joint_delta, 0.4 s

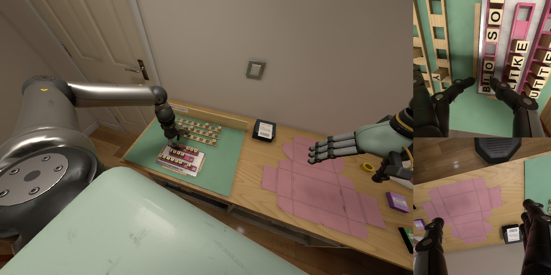R joints 144 41 -124 123 -73 35 75, 436 -212 376, 0 0 -100, 0 100 0, 126, tips 0 -75 145, 23 74 147, 0 74 147, -23 74 147. L joints 83 72 -104 111 -67 -13 134, 441 402 78, 8 1 -100, -99 -14 -8, 23, tips 0 21 145, 23 -98 133, 0 -20 147, -23 -96 135. Torso joints 793. Base. Head 28 53. Camera 119 36 712, 53 28 -80, 47 -88 0

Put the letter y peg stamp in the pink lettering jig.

R499501500502501498502500 L522413500323500563425500t500500500i500495496m500500500r500495495 T501 B500500500
